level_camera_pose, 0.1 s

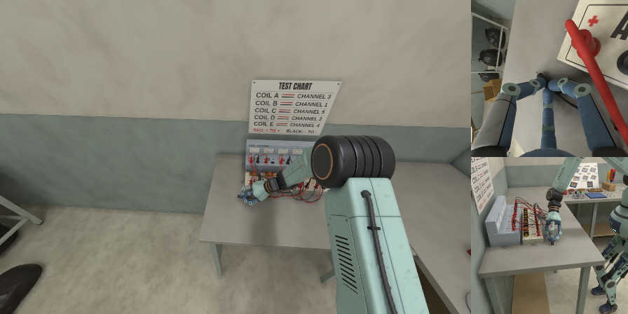R 48 674 468, -65 74 19, 70 68 -21, 6, tips 0 -16 147, 8 2 144, -8 2 143. Base. Camera 691, 0 66 75, 100 0 0
R512669367435574519570568479006t500500500i500500500m500500500 B500500500

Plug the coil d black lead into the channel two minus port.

R512669367435574519570568479000t500501499i492500496m510500495
